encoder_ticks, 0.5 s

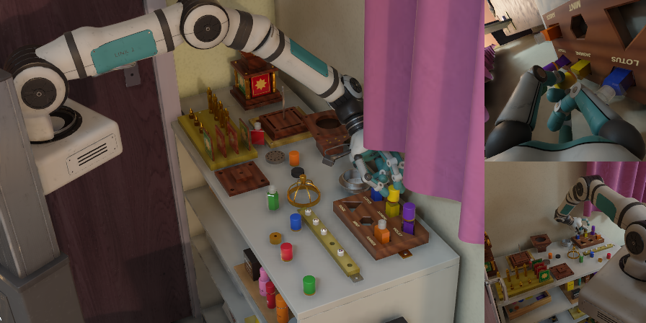R joints 28 74 59 116 -61 -163, 582 -496 85, -29 -74 -61, 95 -18 -24, 20, tips 0 -14 145, -21 7 87, -9 -14 111, -12 19 150, -39 -13 146. Torso joints 766. Base. Camera -594 -1286 1115, 57 61 -55, 69 -72 -8
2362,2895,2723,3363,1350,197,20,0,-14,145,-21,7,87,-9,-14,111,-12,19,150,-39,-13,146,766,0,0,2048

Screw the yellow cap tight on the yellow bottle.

2361,2914,2686,3382,1321,188,4,0,-2,137,-20,7,93,-12,-16,105,-1,1,139,-39,-13,146,766,0,0,2048
